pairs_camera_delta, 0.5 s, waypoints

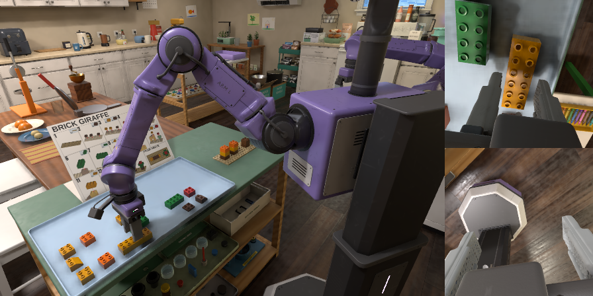R 507 -201 1077, 1 89 46, 94 -17 29, 94. L -258 242 770, 2 89 46, 72 31 -62, 38. Base. Camera 618, -2 -89 -46

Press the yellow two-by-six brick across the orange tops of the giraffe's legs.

R: position x=+0 y=+0 z=+0 | L: position x=+0 y=+28 z=+15 rotation rx=+0.1 ry=-0.1 rz=+0.0 | base forward=+0 left=+0 turn_left=+0.0
